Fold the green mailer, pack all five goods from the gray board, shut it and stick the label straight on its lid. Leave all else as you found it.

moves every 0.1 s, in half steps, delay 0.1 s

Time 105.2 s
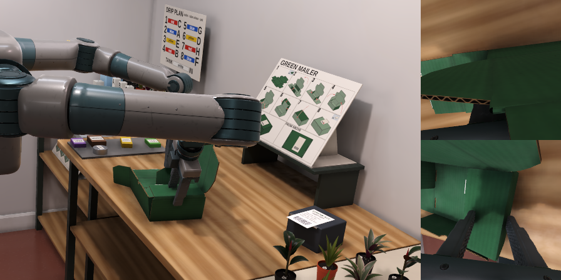C517 R497661634487590542531544416054e526572528 L489661690497600499536500407000e411583717

R499520504468500485495
R499518504465502484500
R501518502465500484500
R504514499467498487500
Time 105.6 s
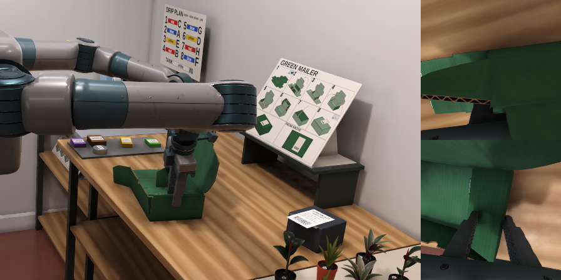C517 R497664634494596528534528410044e524568541 L489661690497600499536500407000e411583717

R506514494468494493500
R510514491470490497500e481488560
R511514488470486497504
R513510489472478492500
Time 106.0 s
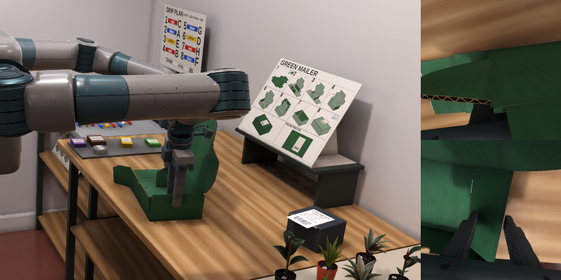C517 R497665634499599511537511408045e521566552 L489661690497600499536500407000e411583717

R513506489475468489505
R516502491477458486500
R517500493476454484503
R516500491476452484500
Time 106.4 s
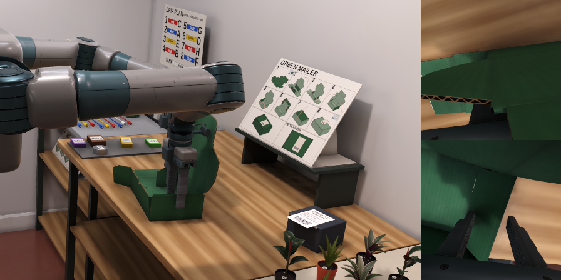C517 R498666633503600498550497414055e518564560 L489661690497600499536500407000e411583717

R515498493476454484503
R513496496477456480500
R513494500478460476504
R511492503479460473500
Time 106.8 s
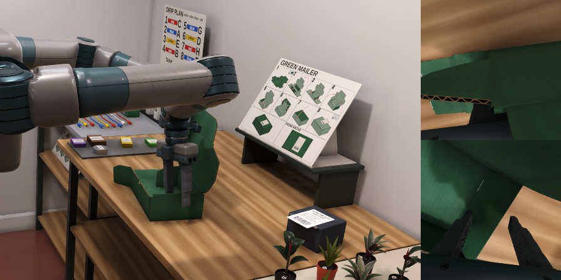C517 R500666632513598488569482430062e514562568 L489661690497600499536500407000e411583717

R509490503480462471504
R509490503480462471500
R508490504480462471504
R510490505480464471500
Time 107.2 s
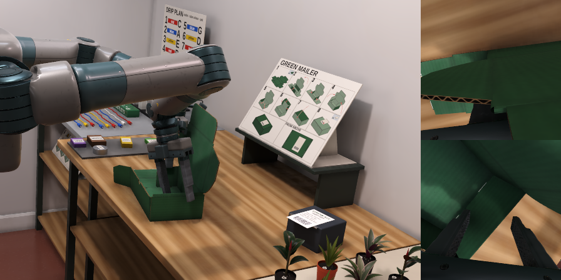C517 R501664633530594483578465448071e508558577 L489661690497600499536500407000e411583717

R510488505481462473500
R508492506484460476500e465478541
R506494506490458482500e476478524
R504498507494456487500e483476514
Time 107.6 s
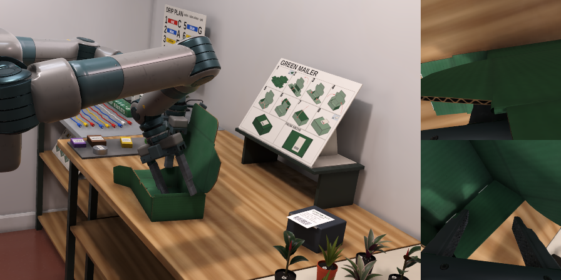C517 R502662635548586482580449467076e502555585 L489661690497600498536500407000e411583717

R502498508494458489497e491480505
R504500505496468493500
R503502501
R504504499
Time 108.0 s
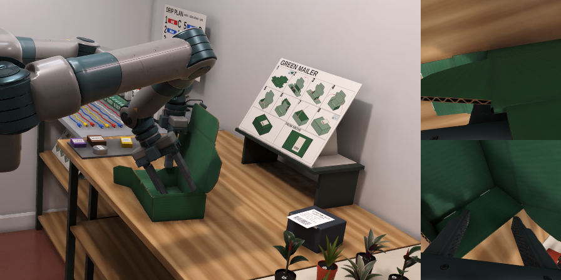C517 R502661636556582492581443486073e500552587 L489661690497600498536500407000e411583717

hold
hold
hold
hold
R510518499498494501500 L497540499
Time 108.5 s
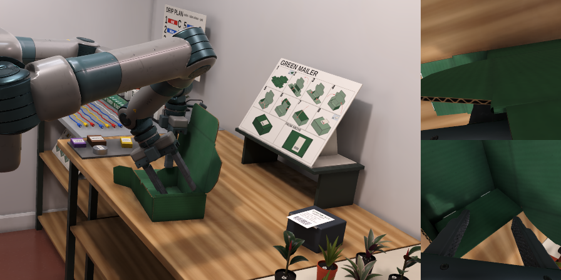C517 R502661636557582493581443489073e500552587 L489661690497600498536500407000e411583717

R513532502498488501500e516536491 L497540497
R514536498498480501500e528542476
R512528490498472501500e529534472
R508522485498464501500e529514466
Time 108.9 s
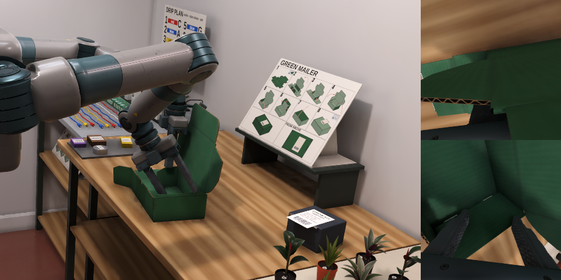C517 R503663637558582497581442495074e501554586 L489661690497600499536500407000e411583717

R507520483499458503500
R509518481497456503500
R510516480495458504500
R510514480495464504500e527498458
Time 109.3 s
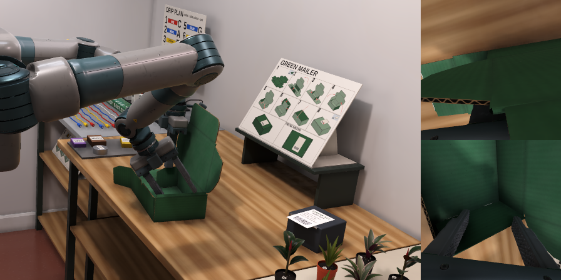C517 R503664637559580511580440511074e505554581 L489661690498600499536500407000e411583717

R508514479493470504500e530504455
R504514480494480506500e523508466
Re516508476
R501518483e514516483
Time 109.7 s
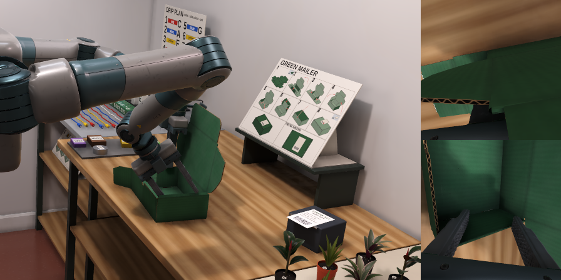C517 R504664636557580521576440522074e509554575 L489661690497600499536500407000e411583717

R501526485489502506500e510528493 L497538499
R501534485489508506500 L497534499
R500542487490514507500 L497532499
R501550489492520507500 L497530499
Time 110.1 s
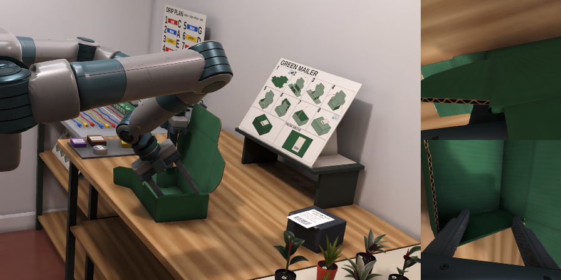C517 R504664636558579520576439522074e510557574 L489661690497600499536500407000e411583717

R501554489492524509500
R501552491495528512500
R501550489494528514500
R499550490495526518500
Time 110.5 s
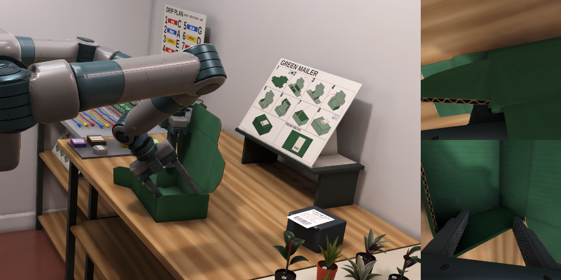C517 R504665637562577513576436514077e507560579 L489661690497600499536500407000e412583717

R498548488495522518507
R498546488498518520500
R498542488498516521500
R498526488498518521500
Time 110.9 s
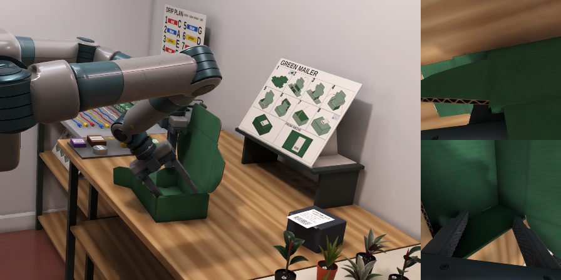C517 R504665637564576506576435508078e505561583 L489661690497600499536500407000e412583717

R499510490498522521500
R499494490500522519500
R497484490500518515500
R497484490
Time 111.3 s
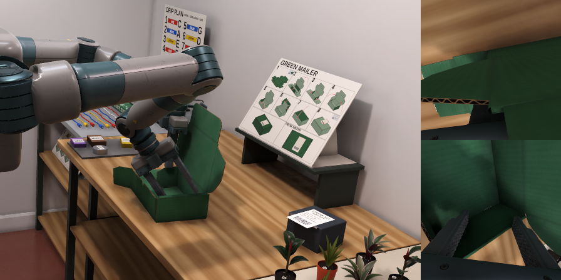C517 R504664637560580501580440501075e505561583 L489661690497600498536500407000e412583717

hold
hold
hold
hold
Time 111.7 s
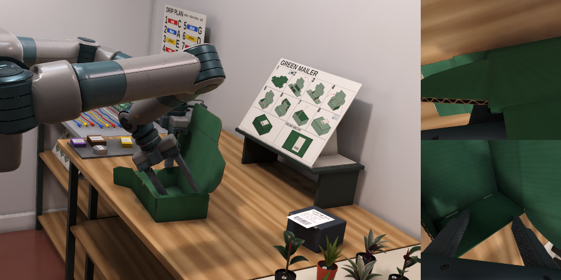C517 R504663636558582499582442498074e506559581 L489661690497600499536500407000e411583717

hold
hold
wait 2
R503502497
hold
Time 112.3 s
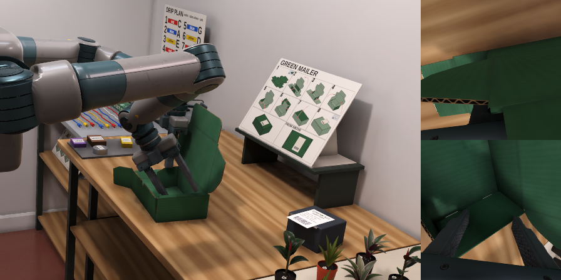C517 R504662637558582499582442498074e506559581 L489661690497600499536500407000e411583717

hold
hold
hold
R508512499500502500500 L497538497
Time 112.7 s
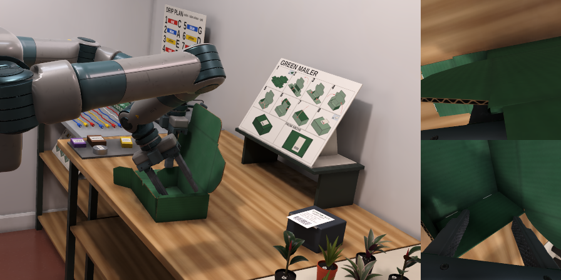C517 R504662636558582499582442498074e506559581 L489661690497600499536500407000e411583717

R515522500 L497542497
R516526497500494500500 L497544497
R513522494498480501500
R510520491499468503500
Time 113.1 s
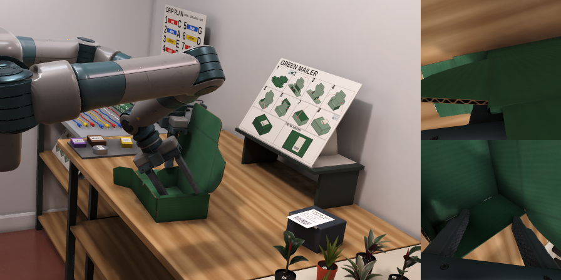C517 R505664637558581500581442498074e506560581 L489661690497600499536500407000e411583717

R508516487499460503500
R510514486499458504500
R510512486497460505500
R510512486497464505500
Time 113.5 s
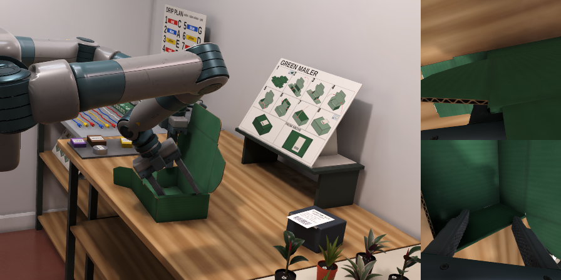C517 R505664635558580512579441515074e508558577 L489661690498600499537500407000e412583717

R510512486495470504500
R505512484 L496544499
hold
R505512482490494503500
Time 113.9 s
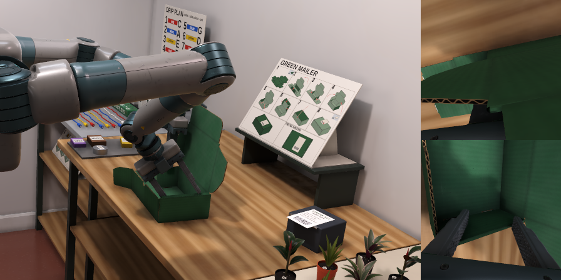C517 R506664636555580522577441524075e512557571 L489661690498600499536500407000e411583717

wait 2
R507512481
hold
R507518481490500501500 L496540499
R508526479490502501500 L496536499
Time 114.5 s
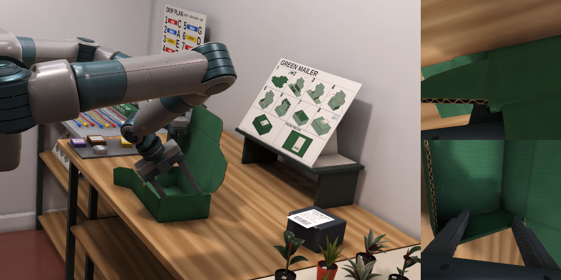C517 R506664636555581523577441525075e512557570 L489661690498600499536500407000e412583717

R506534479490506501500 L496534499
R507542481490508501500
R507550481490514503500
R505554484491518505500
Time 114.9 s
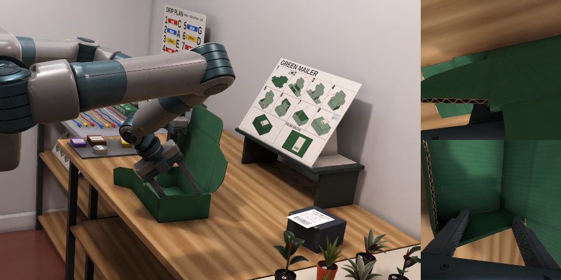C517 R506665636557579521576439524076e511557571 L489661690498600499536500407000e412583717

R505554484492522509500
R506554486492522513500
R503554484492522515500
R503554484493522517500
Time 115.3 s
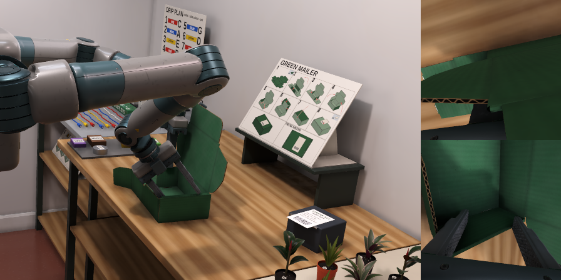C517 R506665637562577517575436518077e509560576 L489661690498600499536500407000e412583717

hold
hold
hold
hold
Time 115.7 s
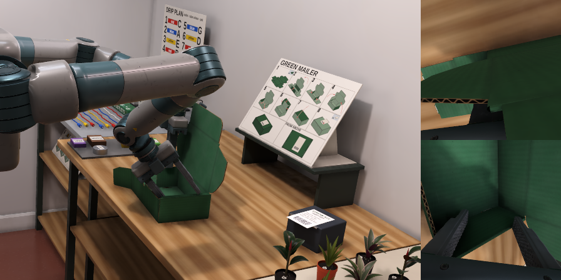C517 R506665637564576513575435515078e507561579 L489661690498600499536500407000e412583717

R504542480496500520500
R505532477494490521500
R505526475494480521500
R506520473493472519500
R507518475495476516507
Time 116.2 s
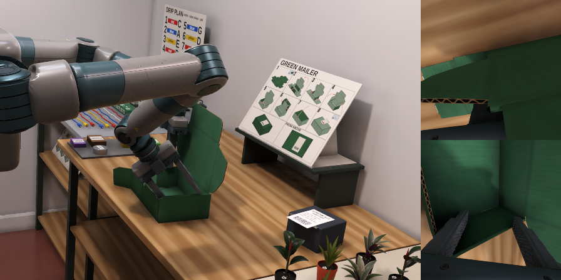C517 R506665636561577516575437519077e509559577 L489661690498600499536500407000e412583717

R507520475492480513500
R507526475487484511500
R502534479
R502540479486494509500
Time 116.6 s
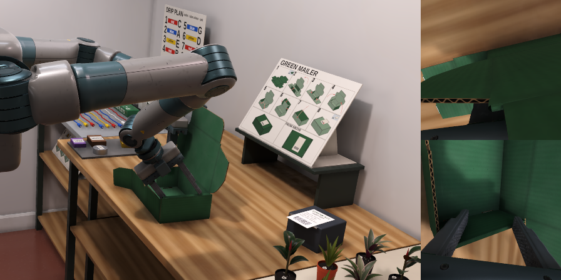C517 R507665636557578525574438525077e512558570 L489661690497600498536499407000e411583717

R500548479486498509500
R500552481
R500556481486500509500
R500558481486500509500
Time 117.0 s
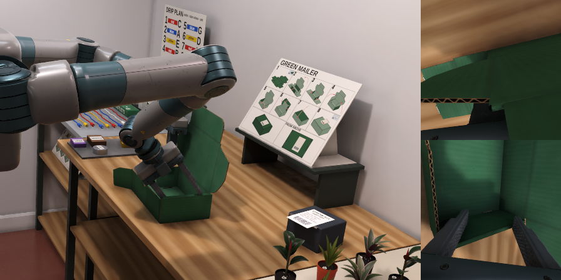C517 R507665636557578525574438525077e512558570 L489661690498600498536499407000e412583717

hold
hold
hold
R500554479488502514500 L498526501
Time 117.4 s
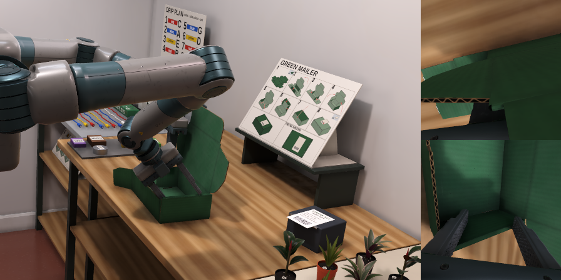C517 R507665636559577524573437525077e512559572 L489661690498600499536499407000e412583717

R500554481488504514500 L501520502
R500554481488508514500 L501518502
R500556481488512514500
R499558484490514516500
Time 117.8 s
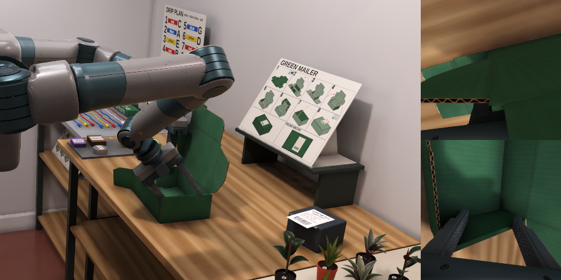C517 R507666636559577523573437525078e511559572 L489661690497600498536499407000e412583717

R499558484492516515500
R499558484493514517500
hold
hold
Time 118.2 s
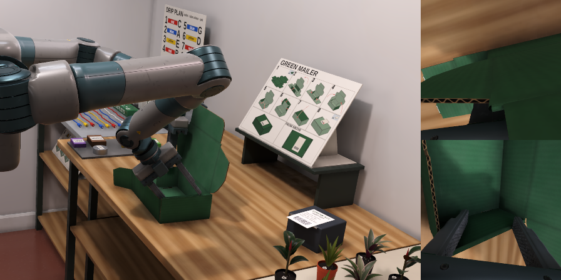C517 R507666636561576520573436523077e510560575 L489661690497600498536500407000e412583717

hold
hold
hold
hold
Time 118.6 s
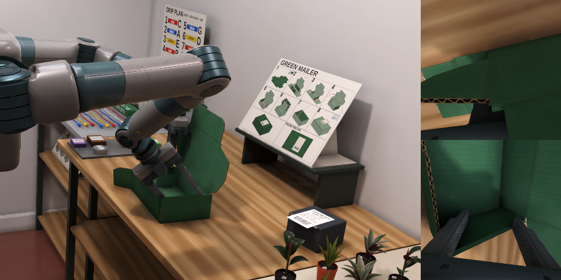C517 R507666636562576519573435523077e509560575 L489661690497600498536500407000e412583717

R498556486496518520500
R496554489496528520500
R495552491496536520500
R495546491496540520500
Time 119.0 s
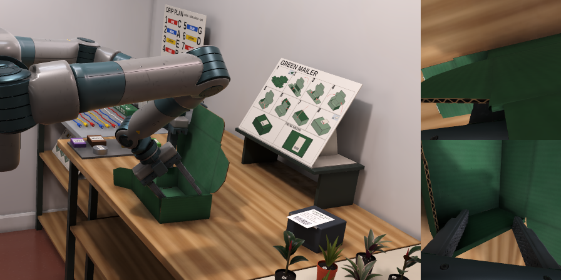C517 R507666636562576517574435520076e509560576 L489661690497600498536500407000e412583717

R495528491498538520500
R495508491498534520500
R495492491500528519500 L501522502
R494480494499524515500 L501524502
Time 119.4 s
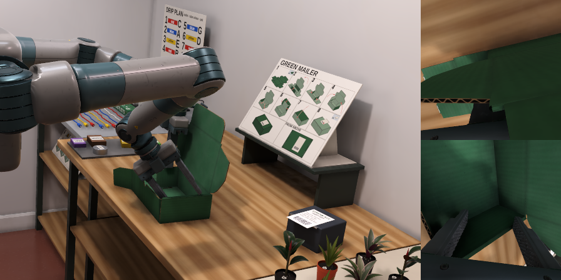C517 R507666637563578506577437507078e506561581 L489661690496600498536500407000e412583717

R494480494
hold
hold
hold
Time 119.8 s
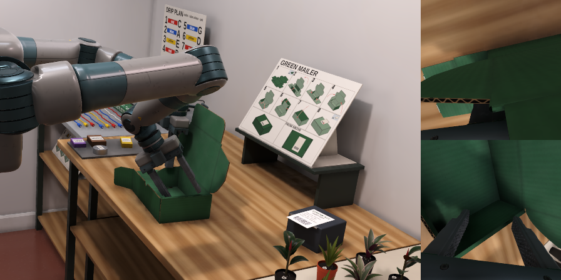C517 R506663636558582499582442500074e507559579 L489660690496600498536500407000e412583717

hold
L502500499500500500500
hold
hold
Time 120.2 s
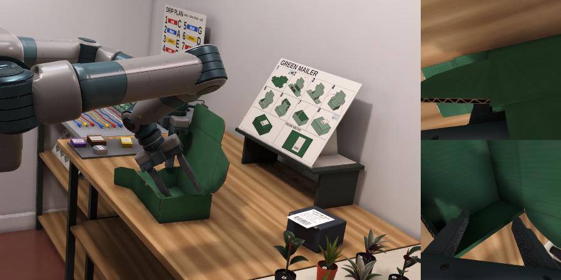C517 R506662637558582499582442499074e507559580 L489660690496600498536500407000e412583717

R499498498
hold
L497504497
R496498495 L494514495501500502500
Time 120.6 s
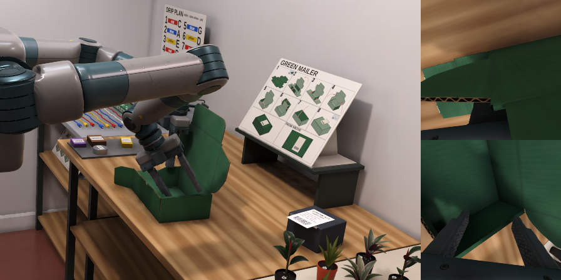C517 R506662637558582499582442499074e507559580 L490660690496600498536500407000e412582717

R494498494 L492524494
R494498494 L492528494
L492526496
R499502498
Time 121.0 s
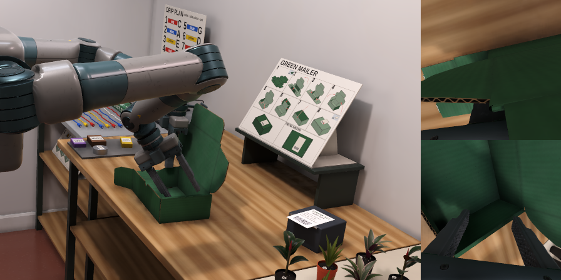C517 R505662636558582499582442499074e507559580 L489661690497600499536500407000e411583717

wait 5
R499500498
R499498498
hold
hold
